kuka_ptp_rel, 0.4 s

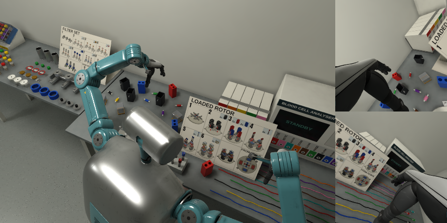R joints 144 77 -72 115 -81 108 -141, 400 -371 309, 0 0 -100, 100 0 0, 96, tips 15 -12 123, 21 106 124, 4 106 125. L joints 149 62 -90 108 96 -96 46, 482 300 306, 0 0 -100, -100 0 0, 96, tips 15 12 123, 21 -106 124, 4 -106 125. Torso joints 186. Base. Camera -176 -374 1092, 50 45 -74, 67 -75 0

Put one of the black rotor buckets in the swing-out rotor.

R: PTP_REL {A1 -0.05, A2 0.04, A3 -0.01, A4 -0.21, A5 -0.06, A6 -0.02, A7 -0.23}
L: PTP_REL {A1 -0.03, A2 -0.19, A3 -0.03, A4 -0.06, A5 -0.03, A6 0.01, A7 0.09}
SET_base({forward 9.3, left -1.5, turn_left -2.63})
